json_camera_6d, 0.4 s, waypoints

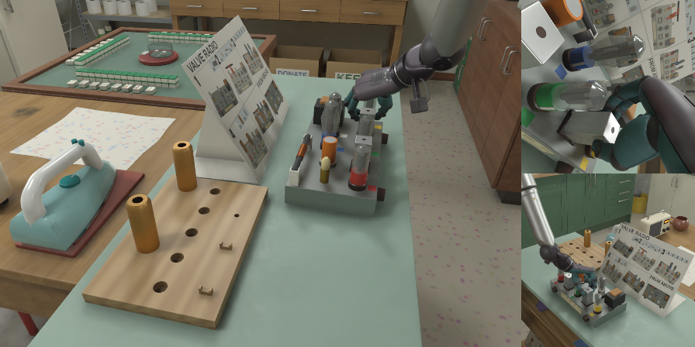R 247 -136 932, 15 44 89, -96 -14 23, 28, tips 15 26 124, 24 69 125, 6 69 125, -10 43 56, -22 41 51. Base. Camera 525, -1 -83 -56
{"arm": {"position": [0.247, -0.136, 0.932], "rotation": [-0.221, 0.887, -0.405, -0.964, -0.135, 0.229], "gripper": 0.028, "thumb": [0.015, 0.026, 0.124], "index": [0.024, 0.069, 0.125], "middle": [0.006, 0.069, 0.125], "ring": [-0.010, 0.043, 0.056], "little": [-0.022, 0.041, 0.051]}, "base": [0.000, 0.000, 0.000]}

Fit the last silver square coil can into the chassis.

{"arm": {"position": [0.247, -0.129, 0.937], "rotation": [-0.221, 0.887, -0.405, -0.964, -0.136, 0.229], "gripper": 0.013, "thumb": [0.018, 0.052, 0.115], "index": [0.022, 0.055, 0.121], "middle": [0.005, 0.055, 0.120], "ring": [-0.010, 0.043, 0.056], "little": [-0.021, 0.041, 0.051]}, "base": [0.000, 0.000, 0.000]}
